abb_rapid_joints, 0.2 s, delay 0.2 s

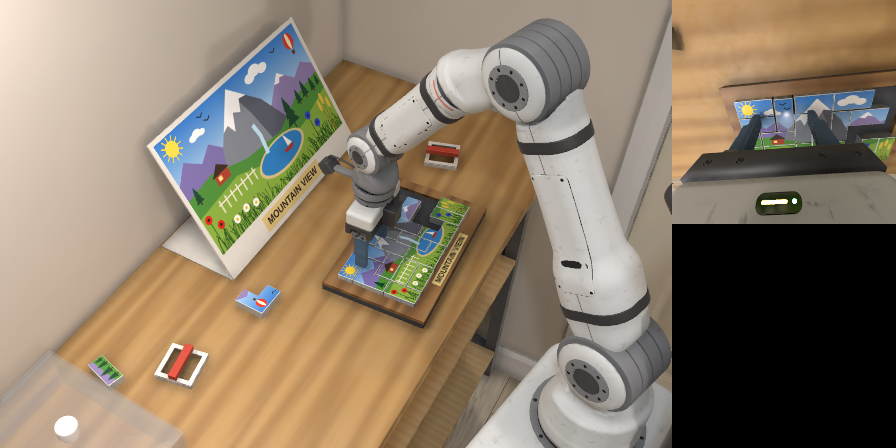R joints 7 25 119 0 36 -20, 509 -53 49, 0 0 -100, 23 -97 0, 66. Torso joints 493. Base. Camera -88 724 1136, 45 -52 -73, -75 -66 0
MoveAbsJ [6.8,25.1,118.8,0.2,36.2,-20.5], vmax, fine, tool0;
g_MoveTo 66.5;
Set_torso [492.8];
Set_base [0.0,0.0,0.0];

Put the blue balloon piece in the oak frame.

MoveAbsJ [2.7,22.9,115.8,0.2,41.3,-1.3], vmax, fine, tool0;
Set_base [0.2,0.0,0.0];
